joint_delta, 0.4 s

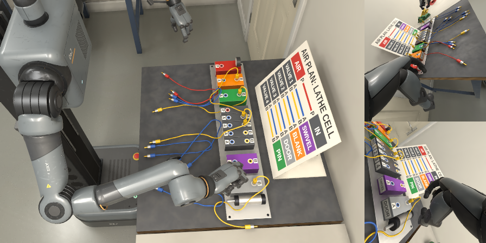R joints -5 42 -2 111 55 -37 -38, 594 -346 147, 54 -5 -84, 67 63 39, 14, tips 17 24 108, 26 66 109, 6 44 75, -13 41 66. L joints 29 104 -57 120 122 -29 -53, 439 354 124, 1 1 -100, -57 82 0, 39, tips 17 -8 116, 27 -84 117, 6 -44 75, -13 -40 66. Torso joints 723. Base. Camera 452 -737 1137, -2 54 -84, 100 -4 -5

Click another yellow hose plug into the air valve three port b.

R507383545482348477649496t500503498i499496499m500500499r500500500 L500501500500501500500501t500500500i500499500m500500500r500500500 B500500500
